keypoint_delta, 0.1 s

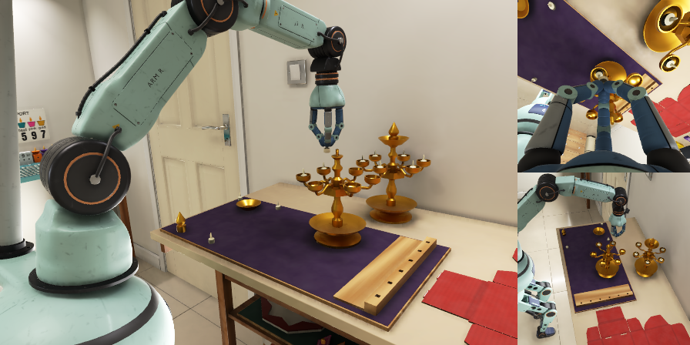R 175 167 937, 0 100 0, 80 0 -60, 0, tips 0 -9 146, 6 4 146, -4 2 145. Base. Camera 418, -1 25 97, 100 6 0

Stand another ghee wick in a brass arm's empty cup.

R547507476500500499500500499t500509495i491491493m508495494 B500500500
